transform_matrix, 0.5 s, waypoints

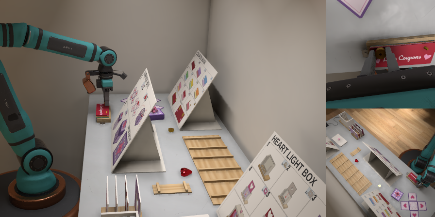R 412 47 49, 0 0 -100, -12 -99 0, 24. Base. Camera -42 -1736 727, 36 86 -36, 93 -37 3
matrix: 0.993 -0.120 0.001 0.412 -0.120 -0.993 0.000 0.047 0.001 -0.001 -1.000 0.049; gripper: 0.024
base: 0.000 0.000 0.000

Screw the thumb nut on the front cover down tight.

matrix: 0.511 -0.859 -0.001 0.411 -0.859 -0.511 -0.001 0.047 0.000 0.001 -1.000 0.049; gripper: 0.012
